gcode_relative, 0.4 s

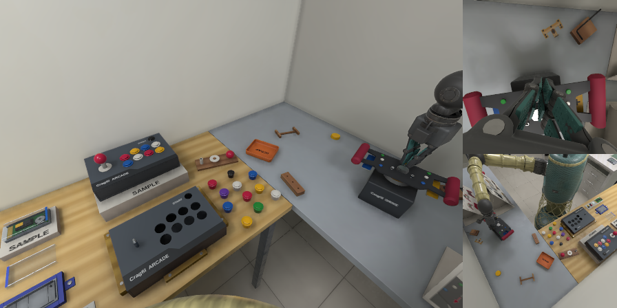R 762 -336 152, 9 -9 -99, -73 -68 -1, 6. Base. Camera 130 28 575, 71 26 -65, 34 -94 0

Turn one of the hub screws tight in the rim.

G91 G1 X-3.6 Y-2.7 Z-0.1 A0.3 B0.1 C-13.5 S12.3
